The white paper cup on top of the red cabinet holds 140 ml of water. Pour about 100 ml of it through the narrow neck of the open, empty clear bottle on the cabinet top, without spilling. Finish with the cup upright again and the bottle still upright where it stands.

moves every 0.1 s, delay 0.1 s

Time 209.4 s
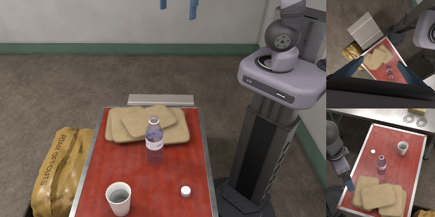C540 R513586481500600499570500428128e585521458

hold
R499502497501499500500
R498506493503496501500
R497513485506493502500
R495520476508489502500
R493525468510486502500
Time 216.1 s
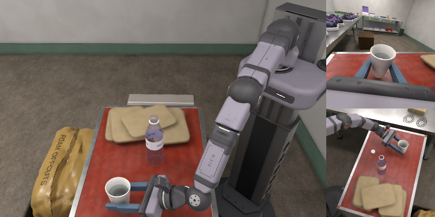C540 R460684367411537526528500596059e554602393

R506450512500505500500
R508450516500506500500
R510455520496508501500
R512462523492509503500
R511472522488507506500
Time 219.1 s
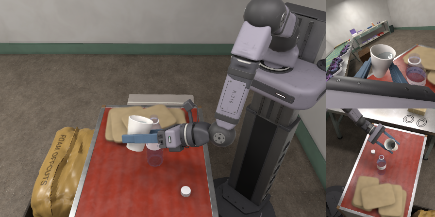C540 R474649394410532528542550576059e558558401

R505498508498500501500
R505498510497500502500
R505498510497500502500
R505499509497500502500
R505500509497500502500
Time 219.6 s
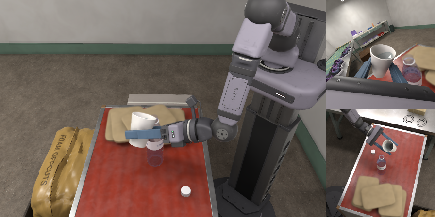C540 R477648398409531527540555573059e559556403

R505501508496500502500
R504501507496500502500
R503501505496500502500
R502501503496500502500
R501500502495500503500
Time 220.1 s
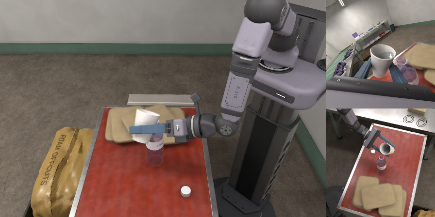C540 R479649402408530524538561569059e558556403

R500499501495500503500
R500498500494501503500
R500496498493500504500
R500496498494500504500
R500497499494500503500
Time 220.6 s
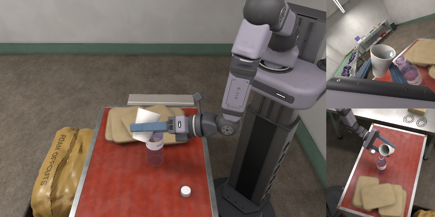C540 R479648402406526521534571561059e558556403

R499498499495500502500
R499498500497500502500
R500499500498500502500
R500499500498500501500
R500499499498500501500
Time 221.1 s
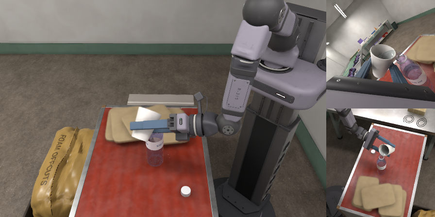C540 R478647402405524520531577556059e558557403

R500499500498500501500
R500499500498500501500
R500498500497500501500
R500498499497500502500
R500499500498500502500
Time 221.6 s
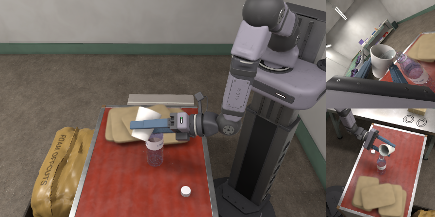C540 R478646402404523518529580552059e558557403

R500499500498500501500
R500499500498500501500
R500499500498500501500
R500499500498500501500
R500499500498500501500
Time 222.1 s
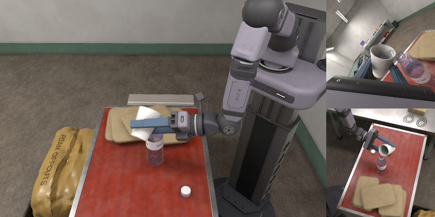C540 R478646401404521518527583549059e557557403

R500499499498500501500
R500499499498500501500
R500498500498500501500
R500498500498500501500
R500499500498500501500
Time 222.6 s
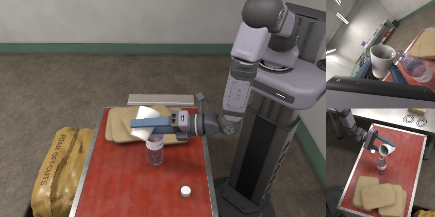C540 R478645401404520517526585546059e557557403

R500499500498500501500
R500499500498500501500
R500499500498500501500
R500499500499500501500
R500499500499500501500
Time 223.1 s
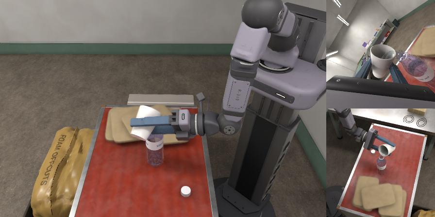C540 R478645401403519516524587543059e557557403

R500499500498500501500
R500499500498500501500
R500499500498500501500
R500499500498500501500
R500498500498500501500
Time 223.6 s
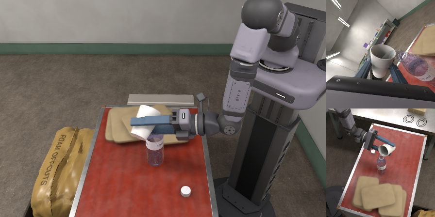C540 R478644401403517516522589540059e557558403

R500498500499500501500
R500499500499500501500
R500499500498500501500
R500499500498500501500
R500499500498500501500
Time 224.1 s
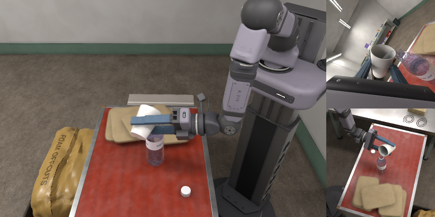C540 R478643401402516515521591537059e557558403

R500499500498500501500
R500499501498500501500
R500499501498500501500
R500498500498500502500
hold
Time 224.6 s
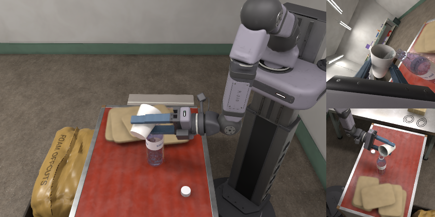C540 R478643401402515514519592533059e557558402

R501499500498500501500
R501499500498500501500
R500499500498500501500
R500499500498500501500
R500499500498500501500
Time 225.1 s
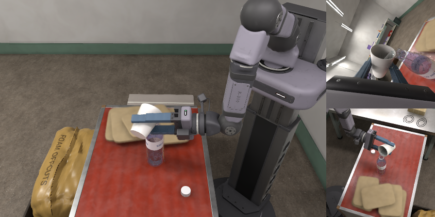C540 R478642401402513514517594530059e557559402

R500499500498500501500
R500498500498500501500
R500498501498500501500
R500499501498500501500
hold
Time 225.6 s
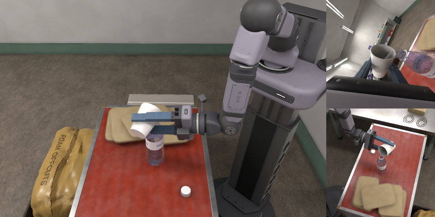C540 R478641401402511513515595526059e556559402

R500502499504500498500
R500505499509500495500
R500507499513500493500
R500508500514500492500
R500507500513500493500
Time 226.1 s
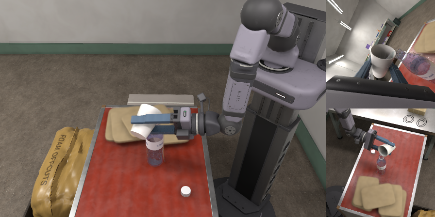C540 R478644401403517516522589540058e557558403

R500505500511500494500
R500503501506500497500
R500501500502500499500
hold
hold
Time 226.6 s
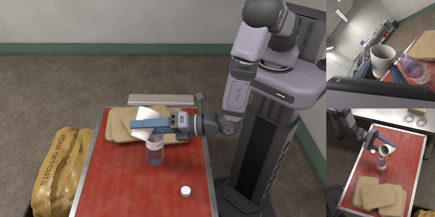C540 R478646401404522518528581551058e558557403

hold
hold
hold
hold
hold
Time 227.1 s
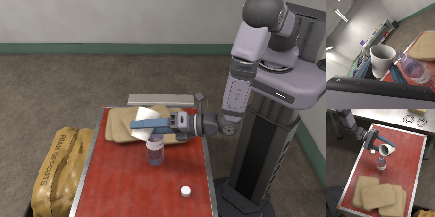C540 R478646401404522518528581551058e558557403

hold
hold
hold
hold
hold
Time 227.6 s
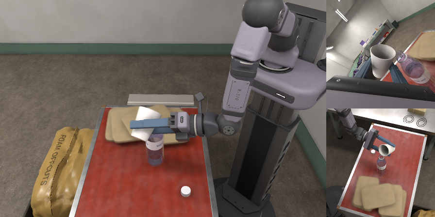C540 R478646401404522518528581551058e558557403

hold
hold
hold
hold
hold
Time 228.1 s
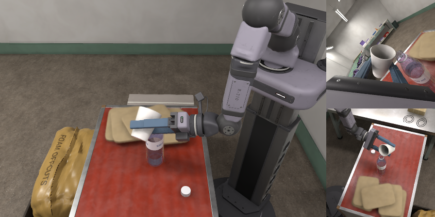C540 R478646401404522518528581551058e558557403

hold
hold
hold
hold
hold
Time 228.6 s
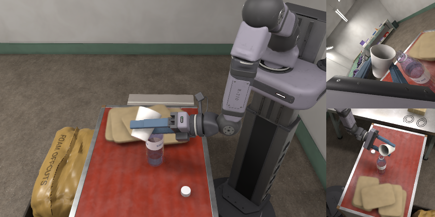C540 R478646401404522518528581551058e558557403

hold
R498499497502500499500
R496499492504500498500
R493500486507500496500
R490501482510500494500
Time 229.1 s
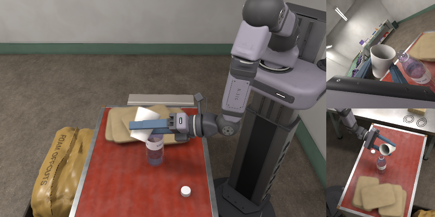C540 R477646399405523519530579554058e558557403

R489501480513499493500
R489502480515498492500
R490503481516498492500
R490504482516498492500
R491506483516497492500
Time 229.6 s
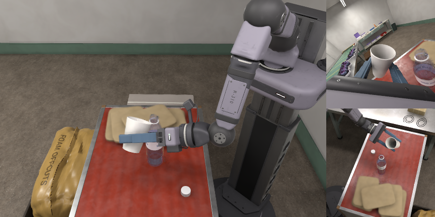C540 R471647388408531525538556573058e558560400

R492507484516497492500
R492508485516497492500
R492509485516496492500
R493512485516496493500
R493514485516496493500
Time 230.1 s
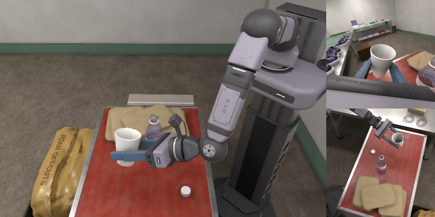C540 R466652380412537530540525588058e557568397

R491521483516494494500
R490528482514493495500
R490538482509493497500
R491546483504493499500
R494549487501495499500
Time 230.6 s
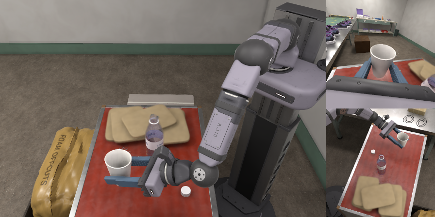C540 R461667370412537529532500595058e554590393

R496548491499496500500
R497541495
R498534498
R499525499
R500519499
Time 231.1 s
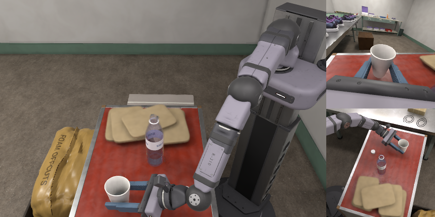C540 R460690366411537526528500596058e556614395

R500512499
R501508500
hold
hold
hold
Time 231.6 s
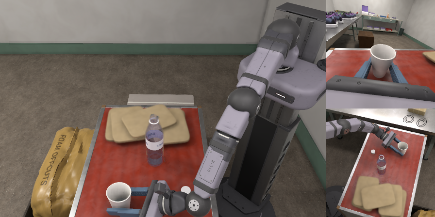C540 R460695366411537525527500596058e557619396

R499500500500500500540
R500500500500500500540
R500500500500500500540
R500500499500500500515
R500500500
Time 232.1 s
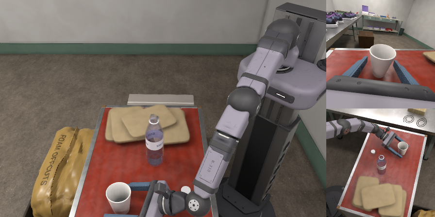C540 R460695366411537525527500596098e557620396

hold
R503499499
R507497497
R515492495
R525487493
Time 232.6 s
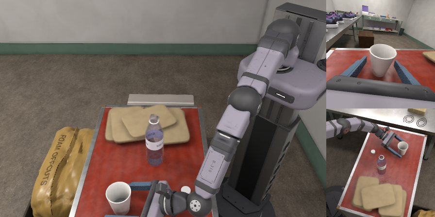C540 R462694365411537525527500596103e557615394

R532482490
R535477490
R534475491
R530475492
R523479493
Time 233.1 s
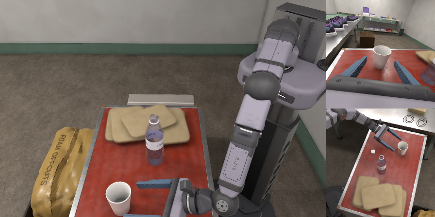C540 R479682360411537525527501596103e565596386

R515485496
R508491498
hold
hold
hold
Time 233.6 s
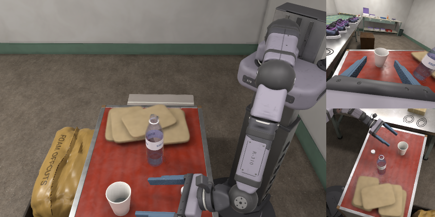C540 R485676359411538525527500596103e568591385

hold
hold
hold
hold
hold
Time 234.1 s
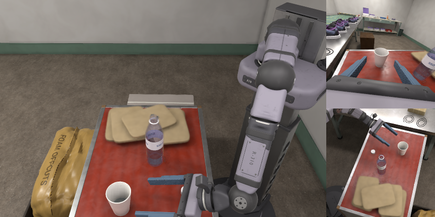C540 R485676359411537525527500596103e568592385

hold
hold
hold
hold
hold
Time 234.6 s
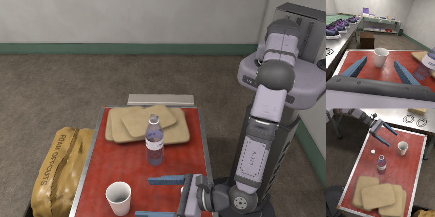C540 R485676359411537525527500596103e568592385

hold
hold
hold
hold
hold
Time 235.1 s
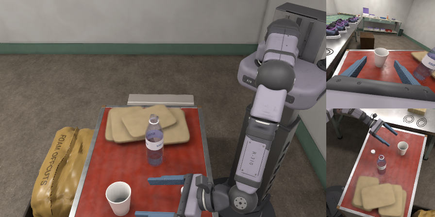C540 R485676359411537525527500596103e568592385

done
